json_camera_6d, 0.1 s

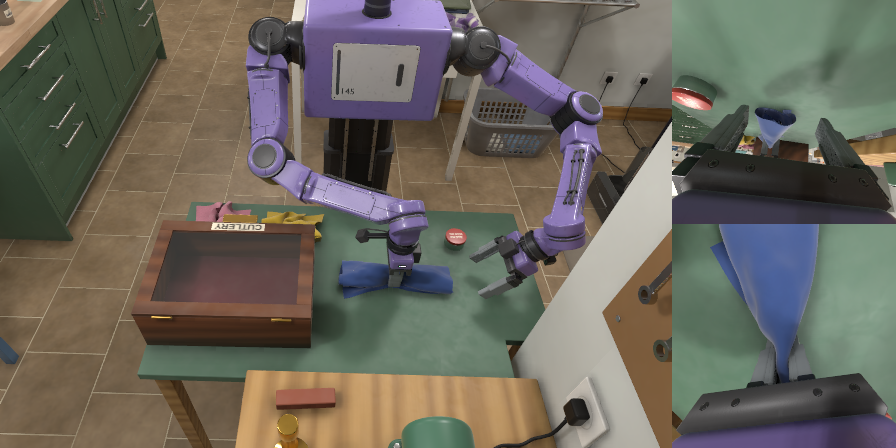R 139 129 1132, -4 68 73, 0 -73 68, 17. L 341 119 1105, -67 50 54, 0 73 -68, 94. Base. Camera 931, 4 -68 -73
{"right": {"position": [0.139, 0.129, 1.132], "rotation": [-0.999, -0.030, -0.028, 0.003, -0.734, 0.679], "gripper": 0.017}, "left": {"position": [0.341, 0.119, 1.105], "rotation": [0.739, 0.459, 0.493, -0.002, 0.733, -0.680], "gripper": 0.094}, "base": [0.000, 0.000, 0.000]}

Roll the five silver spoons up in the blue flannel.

{"right": {"position": [0.139, 0.123, 1.124], "rotation": [-0.999, -0.030, -0.028, 0.003, -0.734, 0.679], "gripper": 0.012}, "left": {"position": [0.341, 0.119, 1.106], "rotation": [0.739, 0.459, 0.493, -0.002, 0.733, -0.680], "gripper": 0.094}, "base": [0.000, 0.000, 0.001]}
